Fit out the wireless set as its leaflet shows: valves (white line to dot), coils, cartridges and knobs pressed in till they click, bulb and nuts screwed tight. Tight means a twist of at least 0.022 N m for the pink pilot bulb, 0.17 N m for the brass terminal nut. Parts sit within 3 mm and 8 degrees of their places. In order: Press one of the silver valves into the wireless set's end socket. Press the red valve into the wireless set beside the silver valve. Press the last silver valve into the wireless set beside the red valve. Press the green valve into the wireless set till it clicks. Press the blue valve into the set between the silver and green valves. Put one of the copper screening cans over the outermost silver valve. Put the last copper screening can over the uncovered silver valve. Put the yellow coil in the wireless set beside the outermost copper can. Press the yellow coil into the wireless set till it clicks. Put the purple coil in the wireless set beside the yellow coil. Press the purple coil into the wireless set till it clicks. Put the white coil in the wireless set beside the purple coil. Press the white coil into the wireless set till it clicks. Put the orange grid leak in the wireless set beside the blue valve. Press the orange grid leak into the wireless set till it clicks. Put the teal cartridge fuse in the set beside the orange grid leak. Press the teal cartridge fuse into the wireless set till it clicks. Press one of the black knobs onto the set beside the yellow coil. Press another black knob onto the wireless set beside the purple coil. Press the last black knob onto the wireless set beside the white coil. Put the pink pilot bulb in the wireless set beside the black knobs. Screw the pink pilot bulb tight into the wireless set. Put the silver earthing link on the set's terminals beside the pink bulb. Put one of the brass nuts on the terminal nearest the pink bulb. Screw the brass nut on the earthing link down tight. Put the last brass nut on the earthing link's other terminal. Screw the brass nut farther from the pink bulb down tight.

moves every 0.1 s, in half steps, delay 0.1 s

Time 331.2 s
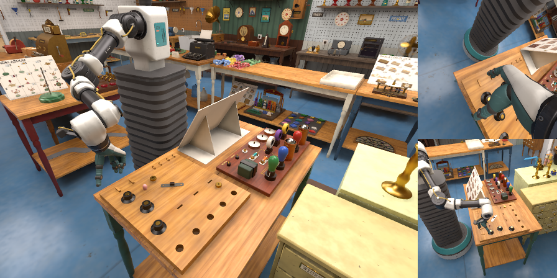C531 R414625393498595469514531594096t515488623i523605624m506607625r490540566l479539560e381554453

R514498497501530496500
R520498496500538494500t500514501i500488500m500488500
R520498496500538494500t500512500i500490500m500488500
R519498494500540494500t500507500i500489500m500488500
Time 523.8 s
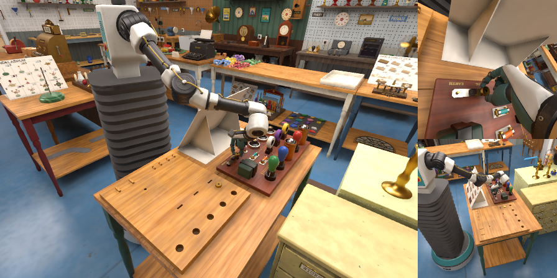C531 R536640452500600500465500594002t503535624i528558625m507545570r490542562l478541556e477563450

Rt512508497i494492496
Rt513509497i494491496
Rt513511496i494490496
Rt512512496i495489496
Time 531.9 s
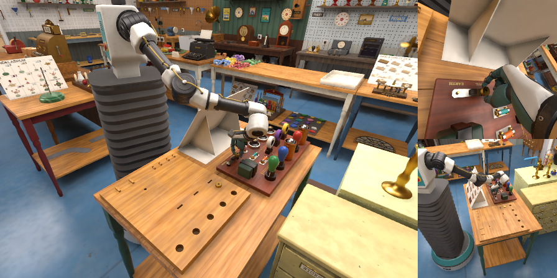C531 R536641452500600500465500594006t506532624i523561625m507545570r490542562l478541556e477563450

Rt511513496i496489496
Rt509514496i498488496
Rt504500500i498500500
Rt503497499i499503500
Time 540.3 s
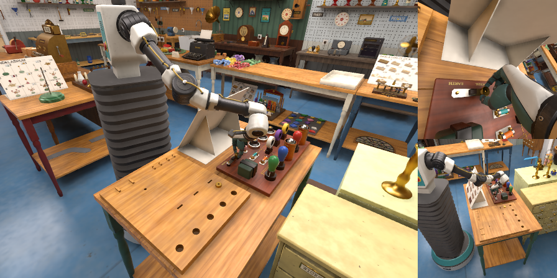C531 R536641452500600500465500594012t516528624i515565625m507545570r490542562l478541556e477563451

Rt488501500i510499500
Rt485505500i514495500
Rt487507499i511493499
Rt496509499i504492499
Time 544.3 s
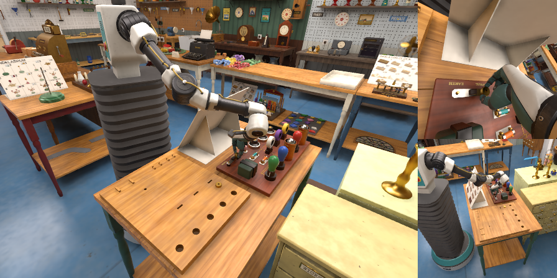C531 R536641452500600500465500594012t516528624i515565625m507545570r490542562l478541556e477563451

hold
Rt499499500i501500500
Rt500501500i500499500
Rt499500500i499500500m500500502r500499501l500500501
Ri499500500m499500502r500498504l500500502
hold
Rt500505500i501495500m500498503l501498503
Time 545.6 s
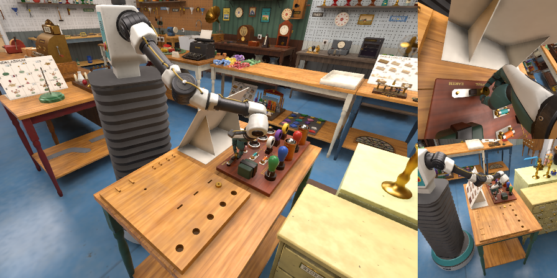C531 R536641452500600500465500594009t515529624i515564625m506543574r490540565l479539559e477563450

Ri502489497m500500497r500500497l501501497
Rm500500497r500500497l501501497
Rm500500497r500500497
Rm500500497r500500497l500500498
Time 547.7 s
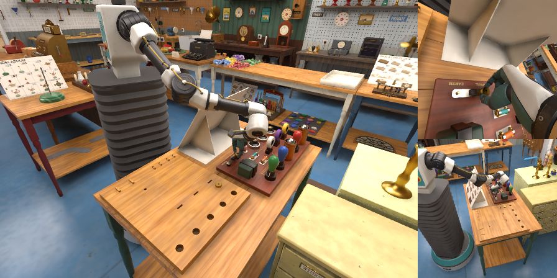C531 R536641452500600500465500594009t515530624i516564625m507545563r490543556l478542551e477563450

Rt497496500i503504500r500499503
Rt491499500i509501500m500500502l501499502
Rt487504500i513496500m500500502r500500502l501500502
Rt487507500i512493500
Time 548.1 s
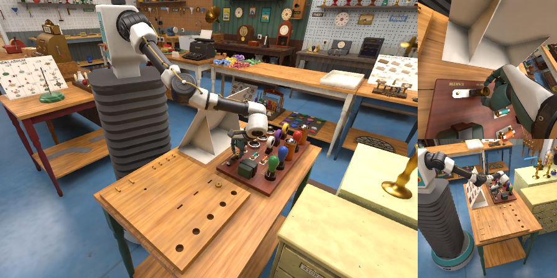C531 R536641452500600500465500594014t509526624i522567625m507545567r490542559l478540553e476563450

Rt494508500i506493500m500500502r500500501
Rt502510500i498491499r500500501l500500501
Rt509512499i494488497
Rt510512498i493488496
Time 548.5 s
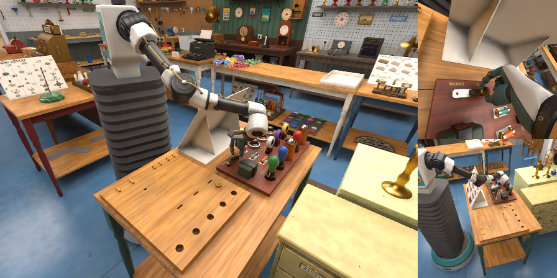C531 R536641452500600500465500594001t501535624i529557625m507544569r490542560l478541555e477563450

Rt511508499i495492497m500500501
Ri495493497
Rt512508498i495493497r500500501
Rt512509497i494492496l501500501
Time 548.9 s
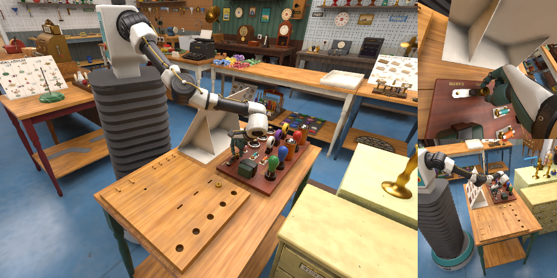C531 R536641452500600500465500594003t503534625i526558625m507544570r490542561l478541555e477563450

Rt513510496i494492496
Rt513511496i495491496
Rt512513496i495490496
Rt509514496
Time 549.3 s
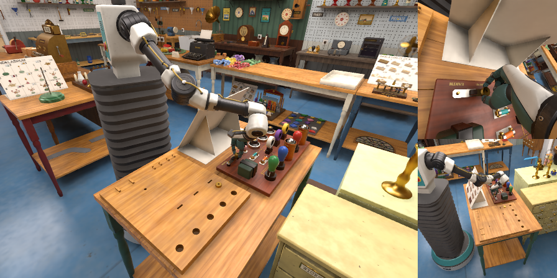C531 R536641452500600500465500594008t512530624i520562625m507544570r490542562l479541556e477563450

Ri499488497
Rt501498499i498503500
Rt500495499i498506500
Rt498495500i500505500
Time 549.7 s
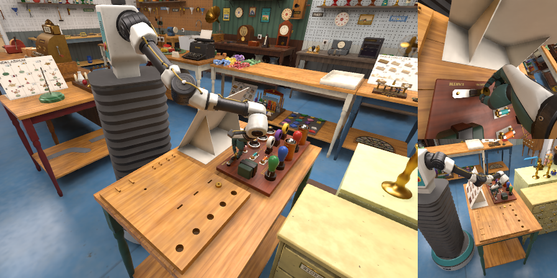C531 R536641452500600500465500594011t517529624i515565625m507544570r490542562l479541556e476563450

Rt493498500i506502500
Rt487503500i512497500
Rt485507500i514494500
Rt490508500i510493500
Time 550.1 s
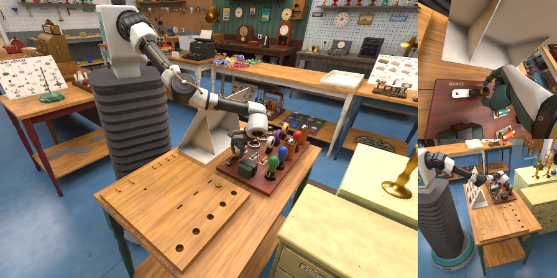C531 R536641452500600500465500594013t507527624i524566626m507545570r490542562l479541556e477563450

Rt499509500i502492499
Rt506511499i495489497
Rt510513498i493487496
Rt511509499i495492498
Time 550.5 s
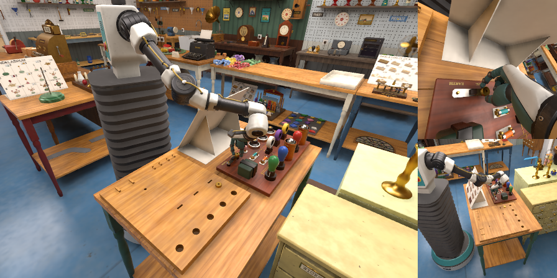C531 R536641452500600500465500594001t502535624i528557624m507545570r490542562l479541556e477563450

hold
Rt511508498i495493497
Rt511509497i494493496
Rt512510497i494493496
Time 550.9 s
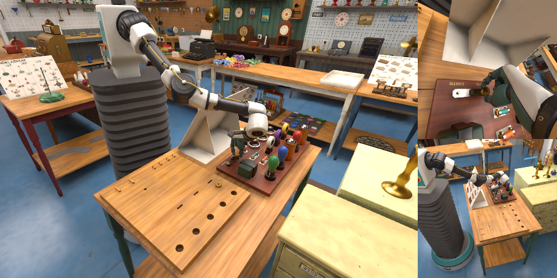C531 R536641452500600500465500594003t505533624i526558625m507545570r490542562l479541556e477563450

Rt512511497i494492497
Rt512512496i495491497
Ri496491497
Rt509513496
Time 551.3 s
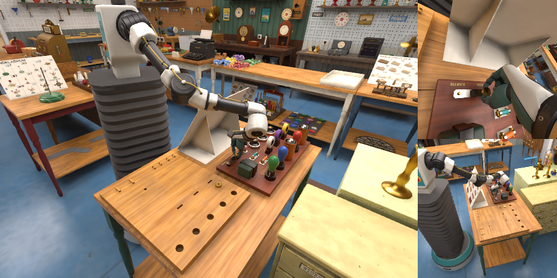C531 R535641452500600500464500593007t513530624i518561625m507545570r490542562l479541556e476563450

Rt503511497i499491497
Rt502503498i498499499
Rt502496499i498506500
Rt502495500i498507500
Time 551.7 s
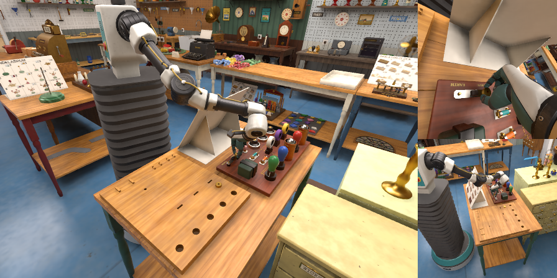C531 R535641452500600500464500593009t515529624i516563625m507545570r490542562l479541556e476563450

hold
Ri500502500
Rt499499500
Rt499500500
Rm500500501r500500501
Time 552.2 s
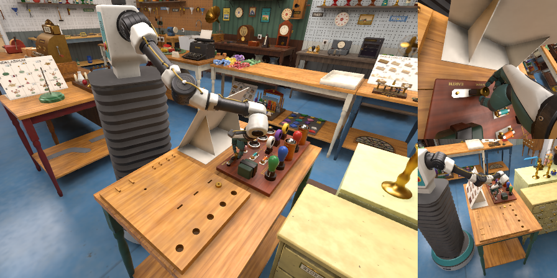C531 R536641453500600500465500594016t516525624i515569625m507545570r490542562l479541556e477563450

Rm499500502r500498504l500500502
hold
Rt499498500i500502500m500500502r500499503
Rm500500502l500499501
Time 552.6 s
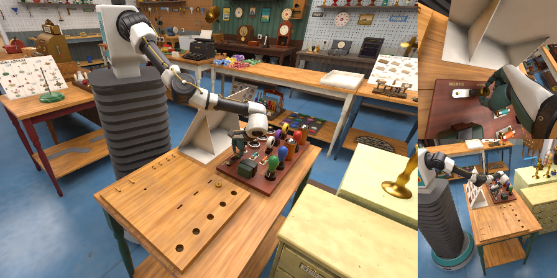C531 R536641452500600500465500594017t515525624i515569625m506544572r490540565l479541558e477563450

R494498502
Rm500500501l500499501
Rm500499501
hold
Rl501500501
hold
Rt500504500i500496500
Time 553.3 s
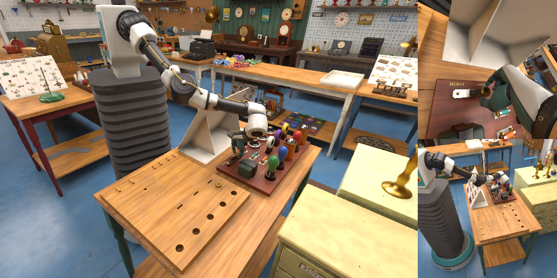C531 R535641452500600500465500594019t515523624i515571625m506543574r490540566l479539559e476563450

hold
Rt500504500i500496500
Rt500503500i500496500
Rt500503500i500496500
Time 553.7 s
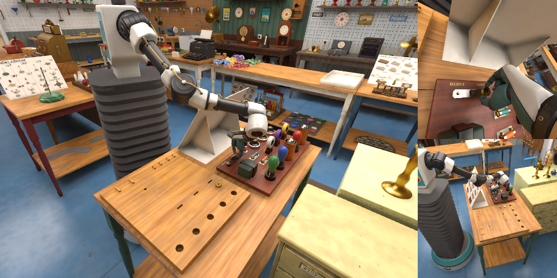C531 R535641452500600500465500594013t515527624i515567625m506543574r490540566l479539560e476563450

Rt500503500i500495500
Rt500499500i500497500
Rt500503499i500496499l500500499
Rt501508498i501492497m500500498r500500497l500500498
Rt501512497i502490496m500500497l500500497
Rm500500497r500500497
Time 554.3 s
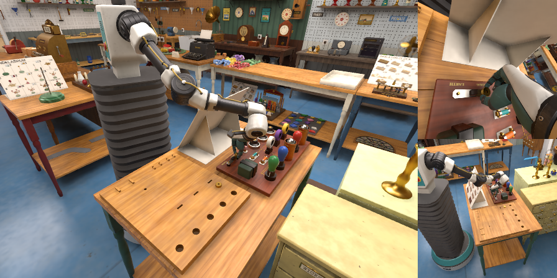C531 R535641452500600500465500594009t515529624i515563625m506543573r490540564l479539558e476563450

Ri502490497m500500497r500500497l501501498
Rm500500497r500500497l501501498
Rm500500497r500500497l501501498
Rm500500497r500500497l500500498
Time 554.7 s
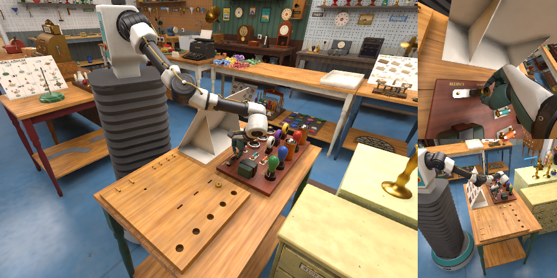C531 R536641452500600500465500594009t515530624i516563625m506544569r490540561l479540555e476563450

hold
Rm500500497r500501497l500500498
hold
hold
Rm500501498r499501499l500501499
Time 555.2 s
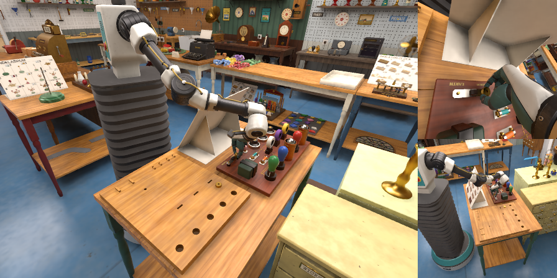C531 R536641452500600500465500594009t515530624i516563625m507544565r490541557l479540552e476563450

hold
hold
Rr500502499
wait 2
Ri501490497m500500501r500499501l500500501
Rt500499500i500501500m500500502r500499502
Rt500495500i501505500m500500503r500499502l500499502
Rt496496500i505504500r500500502l501499502
Rt490500500i510500500m500500502r500500502
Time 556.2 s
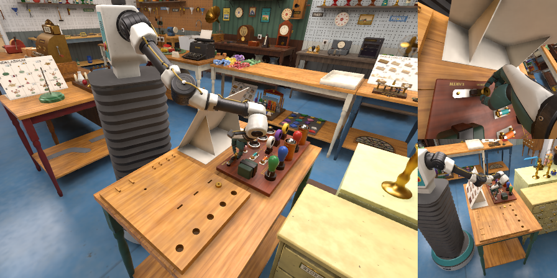C531 R536641452500600500465500594012t515528624i516565625m507544565r490542558l478541553e476563450

Rt486505500i513495500m500500502l501500502
Rt488507500i511493500r500500502
Rt496508500i504492500m500500502
Rt504510499i496490498l500500501
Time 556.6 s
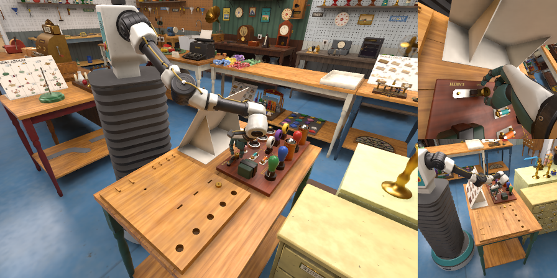C531 R535641452500600500465500594009t501530624i531563625m506544567r490542560l479541555e476563450

Rt509512498i492488496
Rt511509499r500499501
Rt511508499
Rt511508499i496493498m500500501
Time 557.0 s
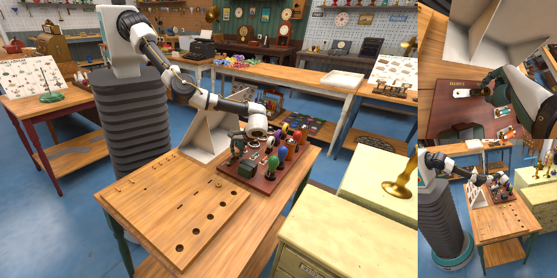C531 R536641452500600500465500594002t503534624i527556624m506544569r490541562l478541556e476563450

Rt512509498i495493497
Rt513509497i494493496
Rt514510497i494493496
Rt515511497i495493497l500500501
Ri495492497
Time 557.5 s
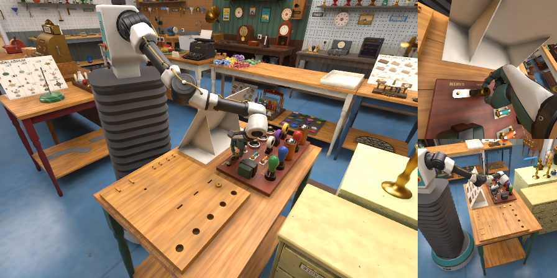C531 R535641452500600500464500593005t504532623i522559624m506544570r490541562l478541556e476563450

Rt515512497
Rt511499500i496503500
Rt510497500i497505500
Rt508496500i498506500
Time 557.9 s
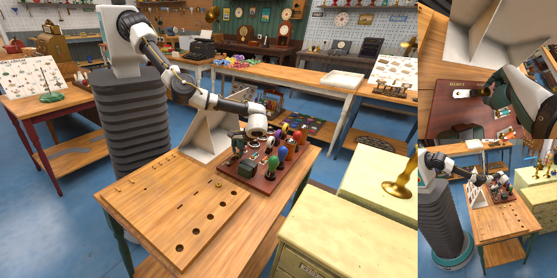C531 R535641452500600500464500593010t509529624i517562625m506544570r490541562l478541557e476563450

Rt500497500i502504500
Rt492499500i508501500
Rt486504500i513496500
Rt485508500i513493500
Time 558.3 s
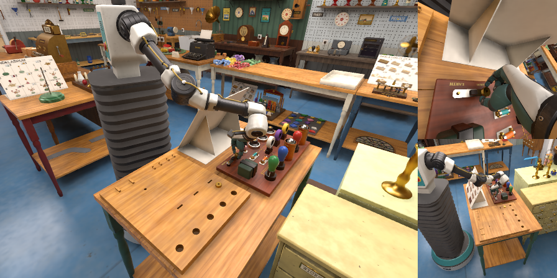C531 R536641452500600500465500594016t513525624i519568625m507544570r490541562l478541557e476563450

Rt492508500i508492500
Rt501510500i500491499
Rt508512499i494489497
Rt511513498i493488496
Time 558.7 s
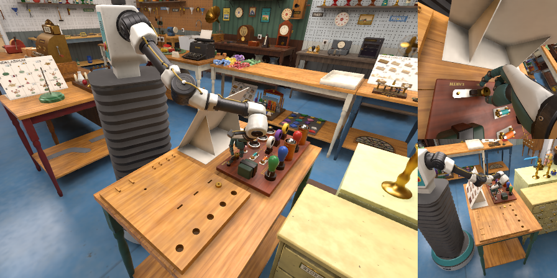C531 R536641452500600500465500594003t500533624i531558625m506544570r490541562l478541557e476563450

Rt511508499i495493498
Rt511508498i495494497
Rt511508498
Rt512509497i495494496
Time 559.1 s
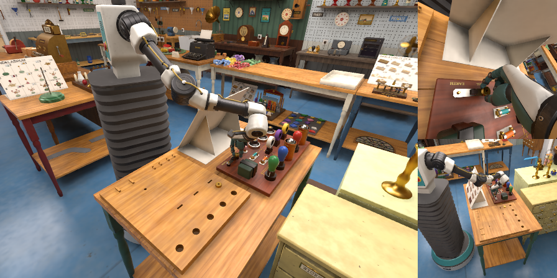C531 R536641452500600500465500594001t503534624i526556624m506544570r490541562l478541557e476563450

Rt513510497i495494497
Rt513510496i494494497
Rt513511496i494493497
Rt513512496
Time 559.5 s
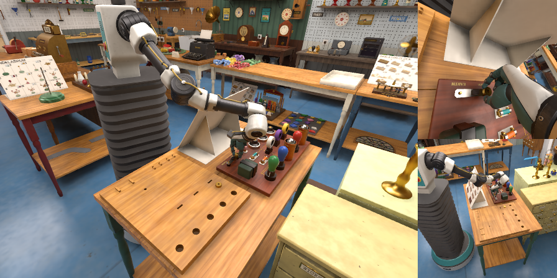C531 R535641452500600500464500593005t506531624i522558624m506544570r490541562l478541557e476563450

Rt506510497i498493498
Rt502507498i499496499
Rt502499500i498504500
Rt502493501i497510501
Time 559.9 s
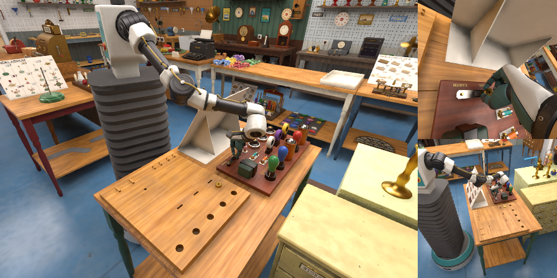C531 R534641451499600500464500593004t515533623i518558624m506544570r490541562l478541557e476563450

hold
hold
Rt499498500i501501500
hold
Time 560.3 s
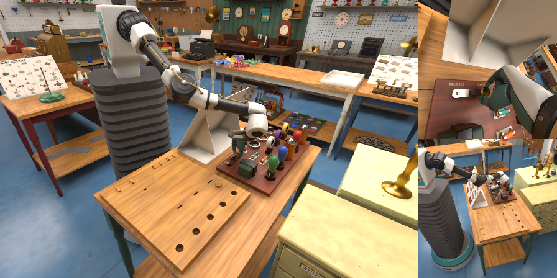C531 R536641453500600500464500593015t517526624i515568625m507544570r490541562l478541557e477563450

Rt500501500i499500500
Rt499500500i499501500m500500502r500500501
Rr500500502l501499502
Rm500500502l501499503
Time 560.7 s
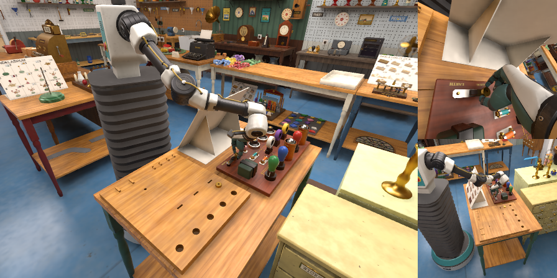C531 R535641452500600500465500594015t516526624i515568625m507544571r490541562l478540557e476563450

Rt499490500i500509500m500500502r500500502
Rr500500502
Rm500500502
Rm500499502r500499501
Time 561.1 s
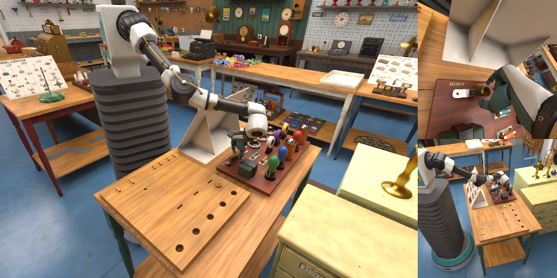C531 R535641452500600500465500594028t515518624i515577625m507544573r490541565l479539560e476563450

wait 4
R497494503
hold
R498482501
R501452502500504500500
R506428504500512500500
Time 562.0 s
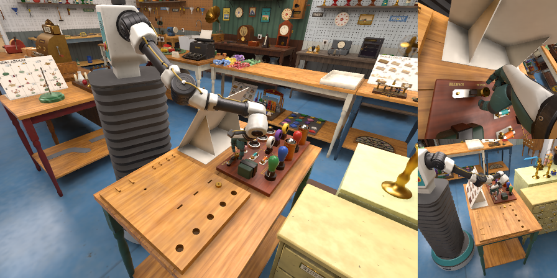C531 R536640452500600500465500594029t515516624i515578625m507543575r490540566l479539560e476563449

R513428508500524500500
R521442512500534500500
R525460513500538500500
R529470511500540500500
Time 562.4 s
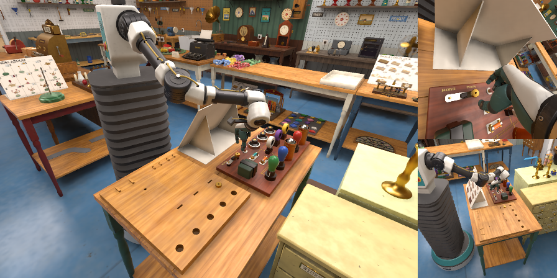C531 R539628454500600500479500598029t515516624i515578625m507543575r490540566l479539560e472556439

R529478511500540500500
R529480511500538500500
R527482512499538498500
R527482512499540498500
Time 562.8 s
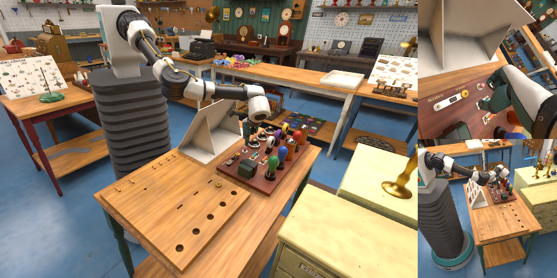C531 R545623455499600500506500600029t515516624i515578625m507543575r490540566l479539560e471552436

R527482512501540497500
R523484511502534499500
R513490506
hold
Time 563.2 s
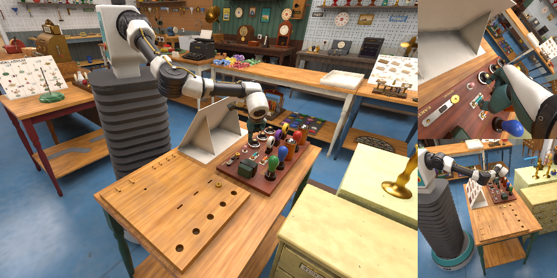C531 R551620457500600500532500595029t515516624i515578625m507543575r490540566l479539560e469549433

hold
R497496503499500498500
hold
hold
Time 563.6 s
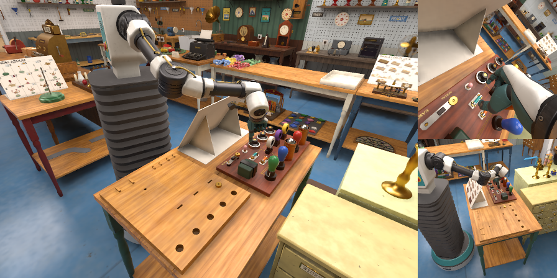C531 R551620458500600500535500594029t515516624i515578625m507543575r490540566l479539560e469549433

hold
hold
R498498501
R500498500
hold
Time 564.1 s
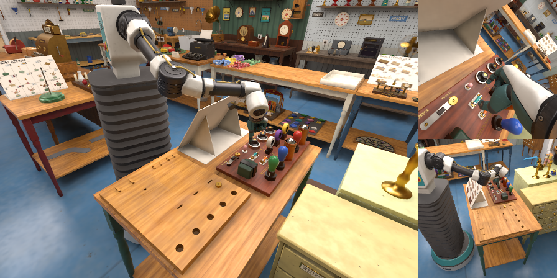C531 R551620458500600500535500594029t515516624i515578625m507543575r490540566l479539560e469549432

hold
hold
B499500497
B497498486
R496496501 B494496470
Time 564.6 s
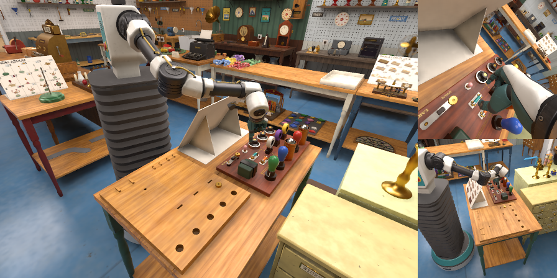C531 R551621457500600500535500594029t515516624i515578625m507543575r490540566l479539560e469550432

B490495454
R493496498500500500500 B487494442
R493494498 B486494435
B486494437
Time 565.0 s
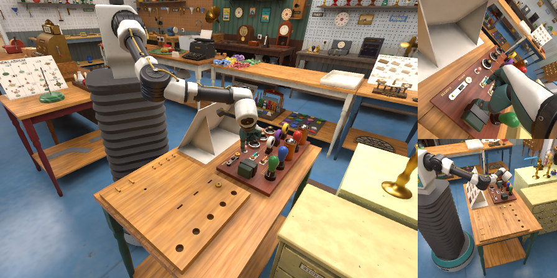C531 R538621435500600500547500588029t515516624i515578625m507543575r490540566l479539560e453549421

B487494444
B490495456
B495497473
hold
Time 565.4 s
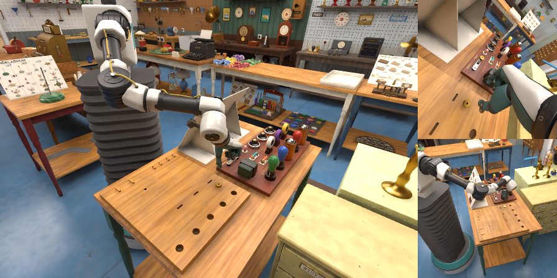C531 R515620408500600500561500579029t515516624i515578625m507543575r490540566l479539560e430550409

hold
hold
hold
hold
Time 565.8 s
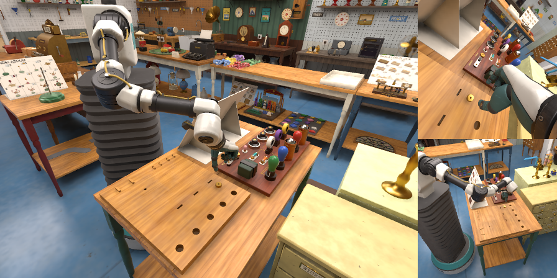C531 R514621406500600500562500578029t515516624i515578625m507543575r490540566l479539560e427550408

R494514500t500503500i500498500
R494534502t500504500i500497500m500500499
R494542502t501508499i501493499m500500497r500501498l500500498
R496538501t500502500i500499500m499500500r499500500l500499500
